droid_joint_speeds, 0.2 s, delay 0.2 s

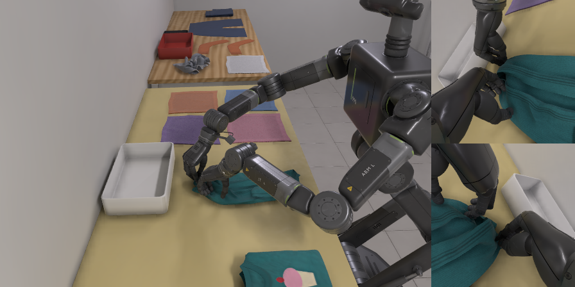R joints 63 20 -73 67 58 -48 8, 601 -45 23, 0 0 -100, 79 62 0, 0, tips 14 48 123, 22 54 127, 5 47 124, -13 47 122, -27 49 109. L joints 48 24 -56 88 43 -62 12, 535 52 34, 0 0 -100, -79 61 0, 38, tips 15 -21 125, 21 -73 125, 4 -74 126, -12 -73 122, -28 -76 109. Torso joints 300. Base. Camera 535 998 823, 0 -85 -53, -100 2 -3

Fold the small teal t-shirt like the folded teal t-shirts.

[0.00, 0.00, 0.00, 0.00, 0.00, 0.00, 0.00, 1.00, 0.000, 0.000, 0.000, 0.000, 0.000, 0.000, 0.000, 0.000, 0.000, 0.000, 0.000, 0.000, 0.000, 0.000, 0.000, -0.04, -0.01, -0.01, -0.06, -0.01, 0.07, -0.03, 0.61, 0.000, 0.000, 0.000, 0.000, 0.000, 0.000, 0.000, 0.000, 0.000, 0.000, 0.000, 0.000, 0.000, 0.000, 0.000, 0.000, 0.000, 0.000, 0.00]
